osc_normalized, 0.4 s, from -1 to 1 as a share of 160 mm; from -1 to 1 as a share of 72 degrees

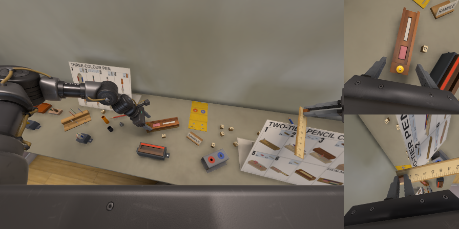R 371 -486 339, 46 32 -83, -87 36 -34, 13. L 491 138 75, 9 -43 -90, -98 -21 0, 80. Base. Head 0 54. Camera 123 0 660, 59 0 -81, 0 -100 0

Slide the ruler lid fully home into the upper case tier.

[0.252, 0.526, -0.120, 0.111, 0.084, -0.138, 0.88, 0.000, 0.000, 0.000, 0.000, 0.000, 0.000, -0.46, 0.000, 0.000, 0.000, 0.000, 0.000]
